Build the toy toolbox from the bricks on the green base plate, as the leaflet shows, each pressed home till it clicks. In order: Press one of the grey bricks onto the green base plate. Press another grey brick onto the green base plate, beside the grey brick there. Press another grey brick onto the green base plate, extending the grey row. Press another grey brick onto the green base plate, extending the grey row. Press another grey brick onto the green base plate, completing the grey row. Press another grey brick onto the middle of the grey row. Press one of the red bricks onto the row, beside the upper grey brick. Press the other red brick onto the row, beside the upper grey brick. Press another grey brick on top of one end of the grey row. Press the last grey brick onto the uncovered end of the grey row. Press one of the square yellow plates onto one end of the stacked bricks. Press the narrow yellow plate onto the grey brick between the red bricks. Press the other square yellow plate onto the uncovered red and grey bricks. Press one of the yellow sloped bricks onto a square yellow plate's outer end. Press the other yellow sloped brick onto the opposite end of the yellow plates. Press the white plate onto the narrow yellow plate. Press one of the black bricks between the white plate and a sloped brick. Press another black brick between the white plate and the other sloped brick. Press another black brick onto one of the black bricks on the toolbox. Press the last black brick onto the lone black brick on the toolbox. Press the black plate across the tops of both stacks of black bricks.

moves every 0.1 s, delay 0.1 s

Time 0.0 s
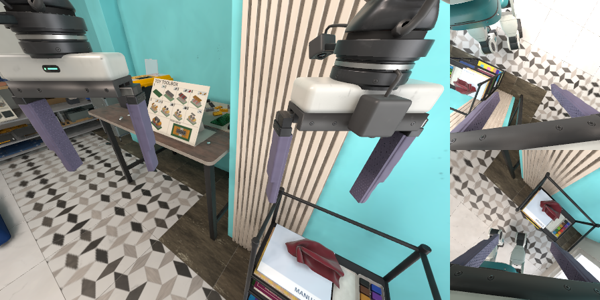C533 R535553297500600500600500502128e605499271 L450548307500600500400500498128e393493259 E500533

hold
R500498500 L500498500
R500494500e500494500 L500494500e500494500
R500488500e500487500 L500488500e500487500
R500483500e500482500 L500483500e500482500
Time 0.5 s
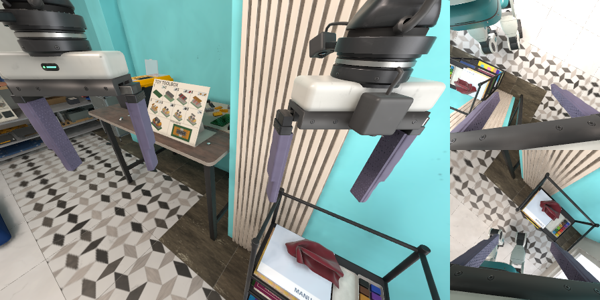C533 R535553297500600500600500502128e605499271 L450547307500600500400500498128e393493259 E500533

R500479500e500480500 L500479500e500480500
R500474500e499478500 L500474500e501478500
R500475500e499478500 L500475500e501478500
R500479500e500479500 L500478500e500479500
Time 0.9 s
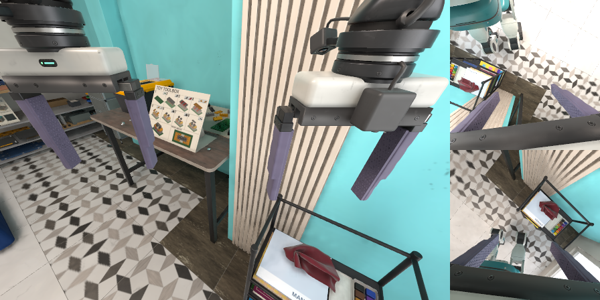C533 R535551297500600500600500502128e605498271 L450546307500600500400500498128e394493259 E500533

R500480500e500480500 L500480500e500480500
R500480500e500480500 L500480500e500480500
R500480500e500480500 L500480500e500480500
R500481500e500480500 L500481500e500480500
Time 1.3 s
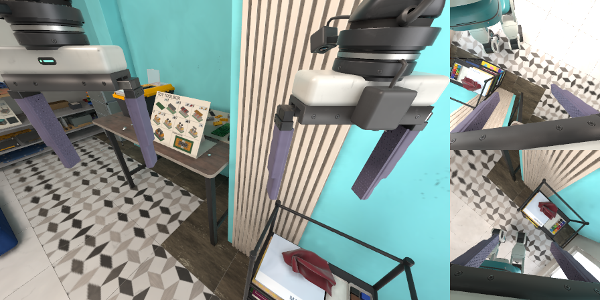C533 R535551297500600500600500502128e605498271 L450546307500600500400500498128e394493259 E500533

R500481500e500480500 L500482500e500480500
R500481500e500480500 L500481500e500480500
R500480500e500480500 L500479500e500480500
R500480500e500480500 L500480500e500480500
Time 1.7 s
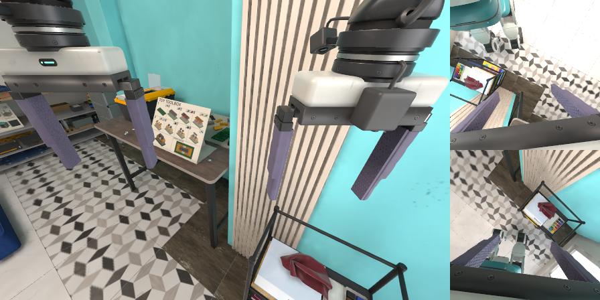C533 R535551297500600500600500502128e605498271 L450546307500600500400500498128e394493259 E500533

R500480500e500480500 L500480500e500480500
R500480500e500480500 L500481500e500480500
R500480500e500480500 L500481500e500480500
R500483500e501481500 L500483500e499481500
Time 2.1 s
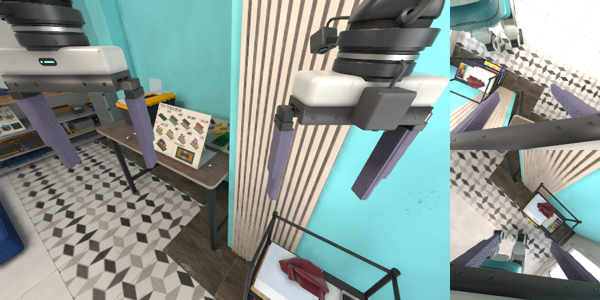C533 R535551297500600500600500502128e605498271 L450546307500600500400500498128e394493259 E500533

R500488500e501484501 L500488500e498483501
Re501491501 L500494500e499491500
R500499500
hold
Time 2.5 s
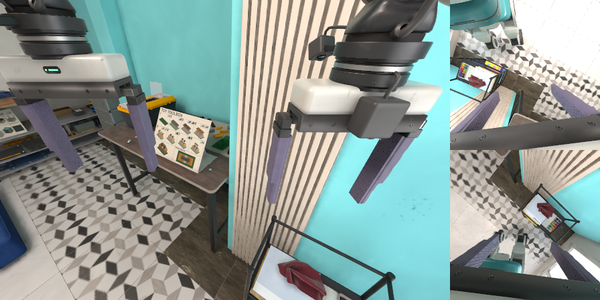C533 R535553297500600500600500502128e605499271 L450548307500600500400500498128e393493259 E500533

hold
hold
hold
B501500503
B502500510
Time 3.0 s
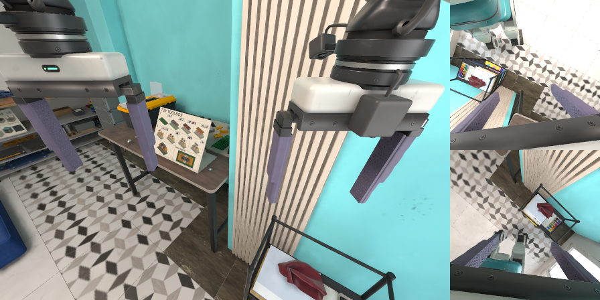C532 R535553297500600500600500502128e605499271 L450547307500600500400500498128e393493259 E500533

B505500520
L499500500 B507500529
R499500501 B509500538
B511501547
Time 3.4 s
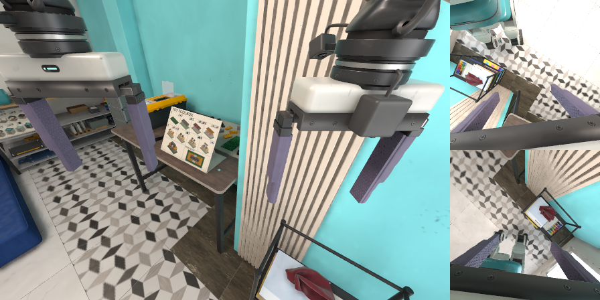C533 R535553297500600500600500502128e605499271 L450547307500600500400500498128e393493259 E500533

L499500500 B514501555
R499500501 B515501561
B516501567
B517501572
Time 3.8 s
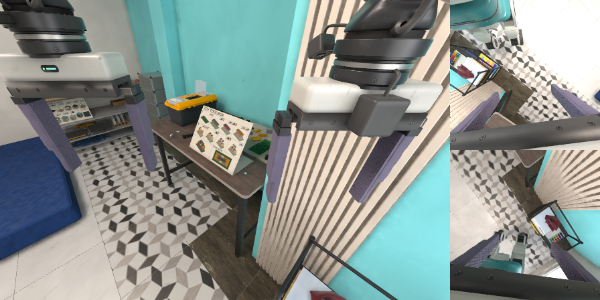C533 R535553297500600500600500502128e605499271 L449547307500600500400500498128e393493259 E500533

B518501575
L499500500 B518501577
B519501578
B519501577
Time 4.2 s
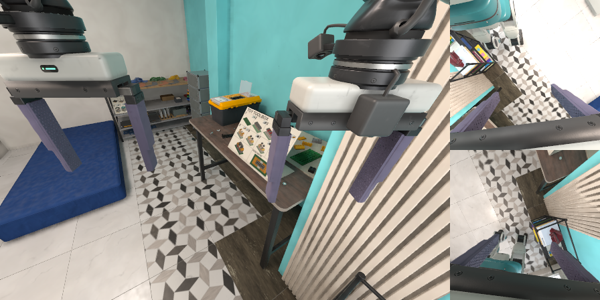C533 R535553297500600500600500502128e605499271 L449547307500600500400500498128e393494259 E500533

B518502576
B517502573
B517501569
B516501564
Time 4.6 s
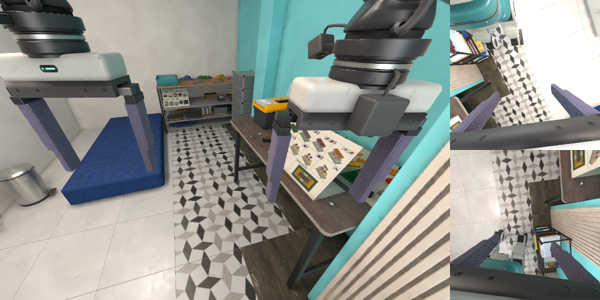C533 R535553297500600500600500502128e605499271 L449548307500600500400500498128e393494259 E500533

B514501558
B512500551
B510500543
B508500534
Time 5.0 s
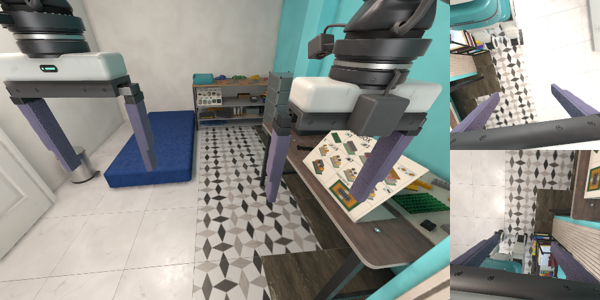C533 R535553297500600500600500502128e605499271 L449547307500600500400500498128e393494259 E500533

L501500500 B506500525
L501500500 B504500516
R501500499 L502500500
B503500500
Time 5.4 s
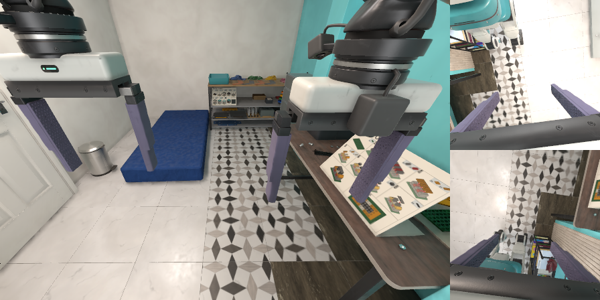C533 R535553297500600500600500502128e605499271 L449548307500600500400500498128e393493259 E500533

B509500497
L500500501 B517500497
B525500496
B531500495
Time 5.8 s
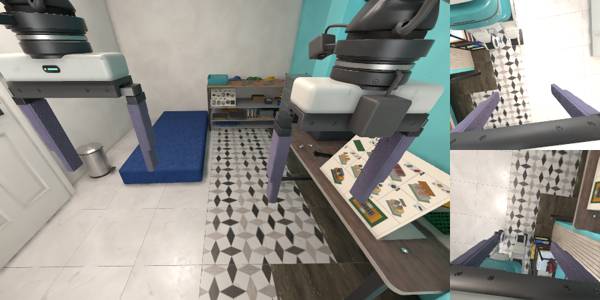C532 R535553297500600500600500502128e605499271 L450547307500600500400500498128e393493259 E500533

B537500493
B542500492
B548500491
B553499490
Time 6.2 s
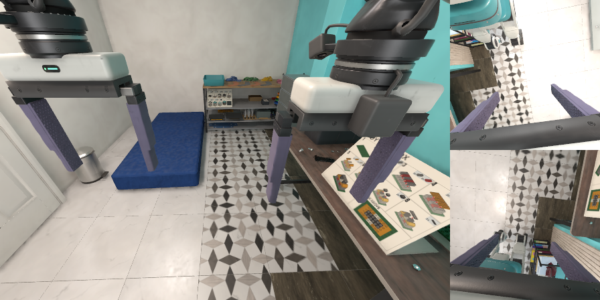C532 R535553297500600500600500502128e605499269 L450547307500600500400500498128e393493256 E500533

B557499490
B560499489
B563500488
B566500488
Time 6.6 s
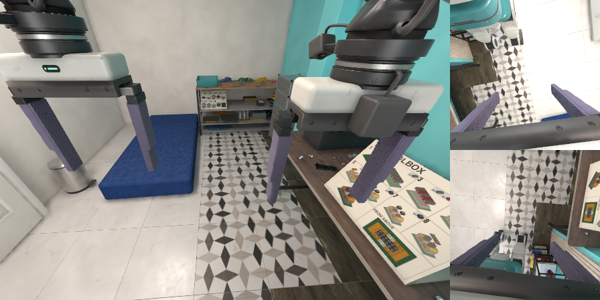C532 R535553297500600500600500502128e605499271 L450547307500600500400500498128e393493259 E500533

B569499488
B570499487
B570499487
B570499487
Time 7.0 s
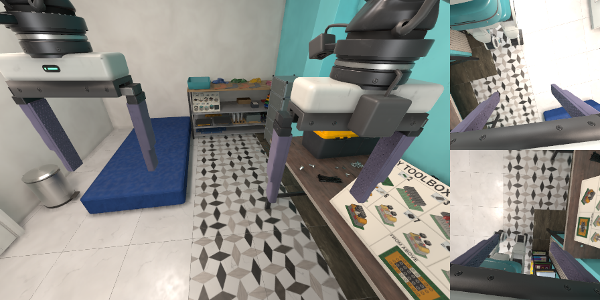C533 R535553297500600500600500502128e605499268 L450547307500600500400500498128e393493254 E500533

B569499487
B567499487
B565499488
B562500489
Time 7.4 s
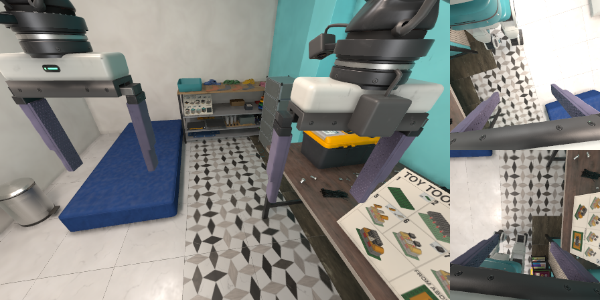C533 R535553297500600500600500502128e605499268 L450548307500600500400500498128e393493255 E500533

B559500489
B555499490
B550499491
B545500492
